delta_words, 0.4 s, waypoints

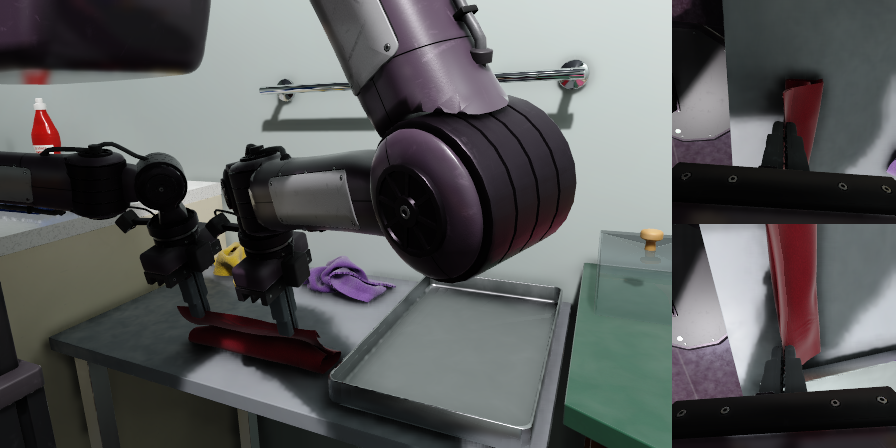R -80 303 637, 11 98 19, 46 -22 86, 2. L -222 303 711, 10 98 19, 46 -22 86, 2. Base. Camera 1104, -1 25 97, 100 4 0

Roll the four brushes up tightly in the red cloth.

R left 6 down 24 near 13 tipaway 1 ccw 1 open 2 L left 6 down 24 near 12 tipaway 1 tipright 1 open 2 B500500500
